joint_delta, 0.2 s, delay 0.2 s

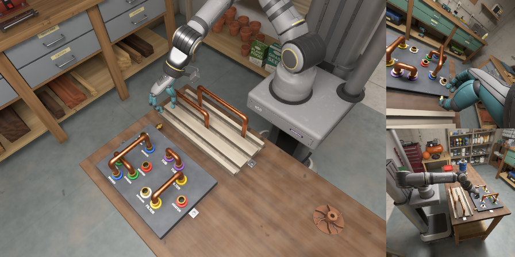R joints -76 -53 -87 115 -73 47 48, 453 -203 130, 1 17 -99, 88 -47 -7, 26, tips 13 20 105, 17 58 105, 3 59 105. Torso joints 534. Base. Camera 748 269 768, -38 -45 -81, -71 70 -6

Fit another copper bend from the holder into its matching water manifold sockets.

R641420584593524507256500t500500500i499501500m499499500
